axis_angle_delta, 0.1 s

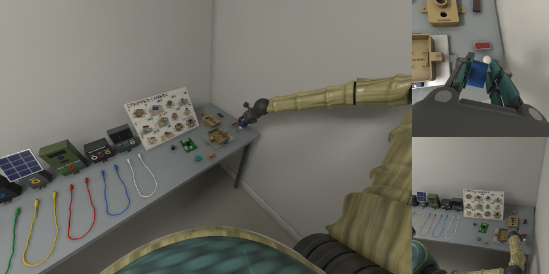R 809 -451 108, 59 2 -81, 4 -100 0, 35. Base. Head -14 42. Camera 131 -21 653, 72 -18 -67, -24 -97 0

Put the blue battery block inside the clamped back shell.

position: 0.0 2.3 0.2; rotation: 0.00 0.00 -1.00 9.6; gripper: 2.3
